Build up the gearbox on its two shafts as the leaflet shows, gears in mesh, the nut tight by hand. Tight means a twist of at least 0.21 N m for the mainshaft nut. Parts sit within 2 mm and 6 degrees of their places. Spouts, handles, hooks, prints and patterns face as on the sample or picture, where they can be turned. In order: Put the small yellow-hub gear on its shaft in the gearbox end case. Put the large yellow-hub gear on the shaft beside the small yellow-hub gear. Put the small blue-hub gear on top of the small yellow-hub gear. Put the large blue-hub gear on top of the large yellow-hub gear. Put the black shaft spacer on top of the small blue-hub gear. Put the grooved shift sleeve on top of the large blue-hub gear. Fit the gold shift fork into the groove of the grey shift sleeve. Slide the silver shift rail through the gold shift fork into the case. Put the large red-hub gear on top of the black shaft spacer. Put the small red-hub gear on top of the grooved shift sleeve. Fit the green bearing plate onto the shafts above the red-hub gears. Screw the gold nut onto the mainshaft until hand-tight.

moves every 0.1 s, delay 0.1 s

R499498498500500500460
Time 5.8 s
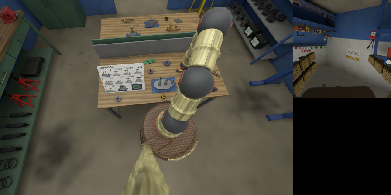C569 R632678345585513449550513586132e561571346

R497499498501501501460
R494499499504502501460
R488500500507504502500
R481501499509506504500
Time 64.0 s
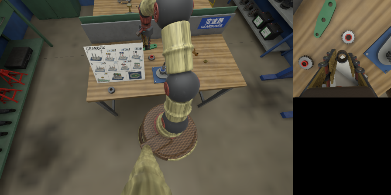C569 R500670428502600504579501438030e520551334

R538481469499487499500
R537484467499487499500
R537487466499487499500
R536488464499487500500
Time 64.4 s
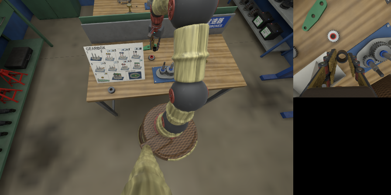C569 R517662415501600504589501455030e528542321

R533490461499488500500
R530492459500489499500
R522496460500490499500
R513498462499492499500
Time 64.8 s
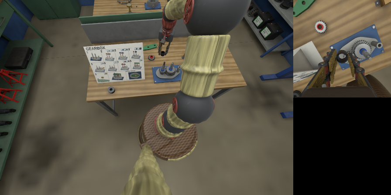C569 R531659399500600505596501472030e534535306

R503500471499495499500
R496501482499497499500
R496501491
hold
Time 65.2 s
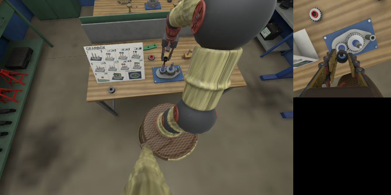C569 R534659388501600505598500480030e534533297

R500499499
hold
R500500498
R500506498501500501500
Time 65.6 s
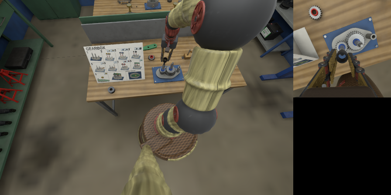C569 R533659387501600504598500481030e534533296

R500513498502500501500
R500521498
R500525499
R500522500
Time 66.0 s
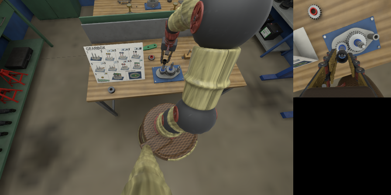C569 R533665387500600505598501481030e534534299

R500517500
R500516499
R500520498
R500521499
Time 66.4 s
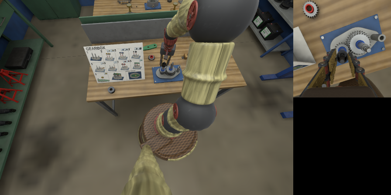C569 R533675387500600505598501481030e534537304

R500519499
R500514499
R500509499
R500503499
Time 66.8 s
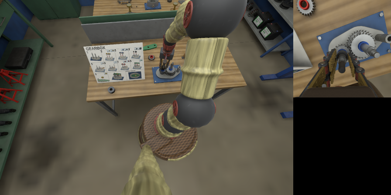C569 R533684387500600505598501481030e534540310

hold
hold
R500501499500500500515
hold
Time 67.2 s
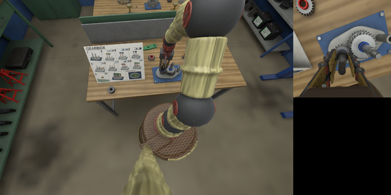C569 R533684387500600505598501481030e534540310

hold
hold
hold
hold
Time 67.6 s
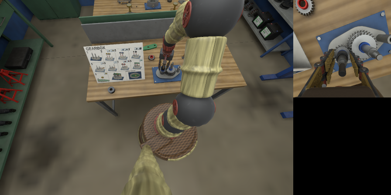C569 R533685387500600505598501481045e534540310

hold
hold
hold
R500491499501500500529
R499484497501499500500
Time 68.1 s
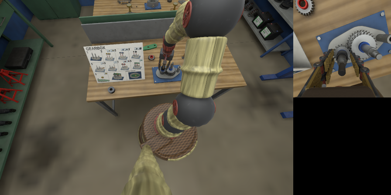C569 R533685387500600505598501480045e534540310

R492480490501497500500
R482481482501495500500
R469486475501492499500
R460492472502490499500
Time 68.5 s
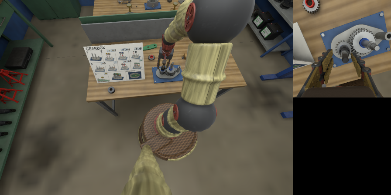C569 R530678383500600507599501485055e533536302

R456496472503487500500
R455498473503486501500
R454499474503485501500
R454500475503484501500
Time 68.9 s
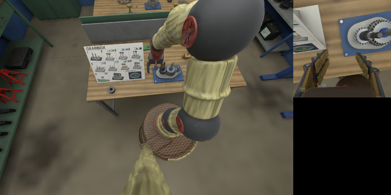C569 R512676372500599512600500503074e530534291

R454501475503484502500
R454502476503483502500
R453503476503483502500
R453503477503483503500
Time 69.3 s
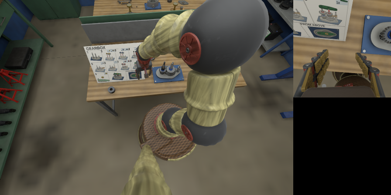C569 R492677361497599517596499526074e528533285

R453504478503482503500
R453505478503482503500
R452506479503483504500
R452507480503483504500
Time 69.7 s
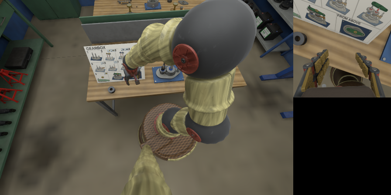C569 R471679351490597520586499550074e524534284

R452508482502484504500
R451509484502484504500
R451512486502485503500
R452515489502486503500
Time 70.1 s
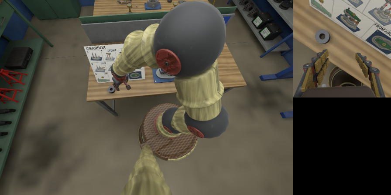C569 R450683344481596521572499569074e516537286

R458518495501489503500
R466520502501491503500
R477517506501493503500
R489512507500496503500
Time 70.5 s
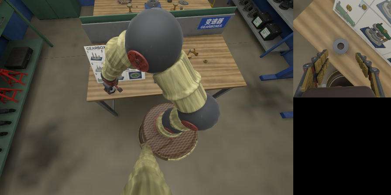C569 R432691341475595520559499580074e503542292

R497506505500498502500
R500501502
hold
hold
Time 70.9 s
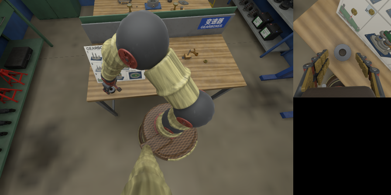C569 R429695343473594519556500583074e499544295

hold
hold
hold
R502498501
hold
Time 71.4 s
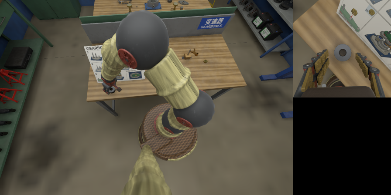C569 R428695343472594519556500583074e499545295

R502498500
hold
hold
R499503501
R496507503
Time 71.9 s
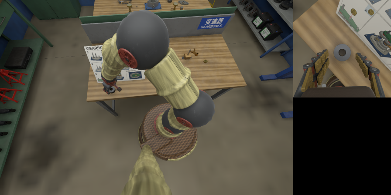C569 R429694344472594519556500583074e499544295

R495510504
R496511504
R499510502
R501510500
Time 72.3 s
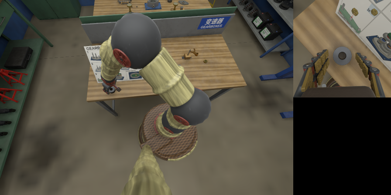C569 R427699345473594519556500583074e495548298

R502509499
R502508499
R501504500
R501500500
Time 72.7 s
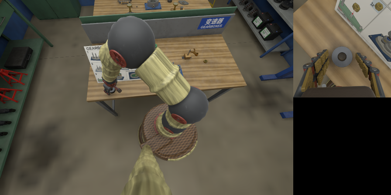C569 R427704345473594519556500583074e492550300

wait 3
R501498500500500500460
R501498500500500500460
R501498500500500500460
hold
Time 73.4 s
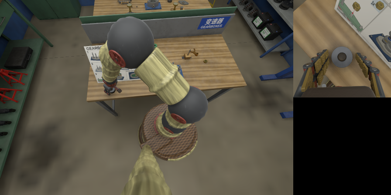C569 R427704345473594519556500583074e492550300

hold
R501498499500500500460
R501498499500500500460
R501498499500500500490
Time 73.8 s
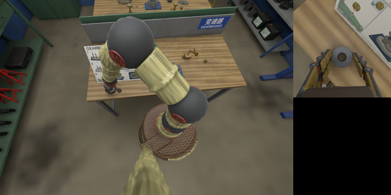C569 R427704345473594519556500583057e492550300

R501498500500500500490
R501498500500500500490
hold
hold
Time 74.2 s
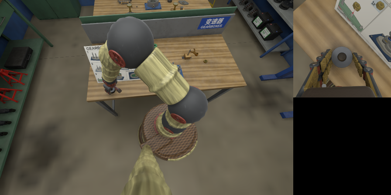C569 R426704345473595519556500583056e492550300

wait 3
R502490500
R503481500500501501500
R508468502500503501500
R518460504500505500500
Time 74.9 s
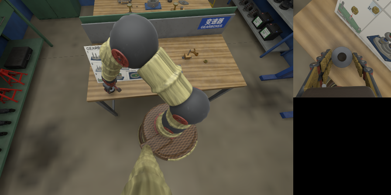C569 R427699345473594519557500582056e495548299

R529457509500507500500
R539461512500509500500
R544467515500510500500
R547471516500510499500
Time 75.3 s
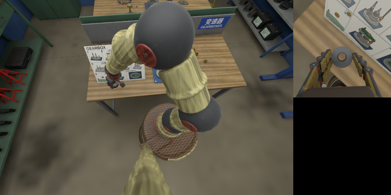C569 R440683350474594522566501575056e509539292

R549475517500511499500
R551477517501512499500
R552479516501512499500
R552480517500513499500
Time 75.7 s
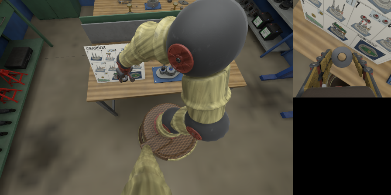C569 R460673357478594525577501564056e523534284

R553482518500513499500
R553484518501513499500
R554485517501513499500
R555485517500513499500
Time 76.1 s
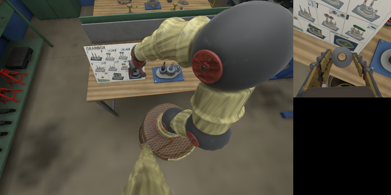C569 R482667364483594529587501549056e531532277

R555487517500513499500
R555488518500513499500
R555489518500513498500
R555489518501513498500
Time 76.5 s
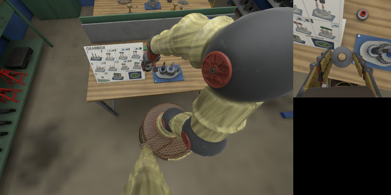C569 R504662372489594531595501532056e534531273

R555491517501512499500
R555492517500511499500
R555493517500511499500
R554495517500510499500
